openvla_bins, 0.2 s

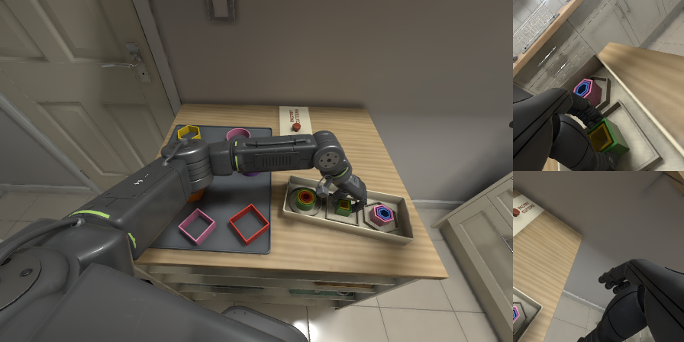R 409 -41 302, 0 63 77, 32 -73 60, 81, tips 13 -10 103, 18 89 104, 3 90 105, -11 90 102, -24 88 86. L 239 96 563, -1 65 76, -97 -17 14, 31, tips 11 -17 104, 19 -60 105, 5 -61 105, -9 -36 47, -18 -35 42. Base. Head 18 51. Camera 529, 0 -63 -77

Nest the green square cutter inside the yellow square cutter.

128 128 128 128 128 128 255 128 128 128 128 128 128 128 128 128 128 128 128 128 128 128 128 128 128 128 128 128 53 128 128 128 128 128 128 128 128 128 128 128 128 128 128 128 128 128 128 128 128
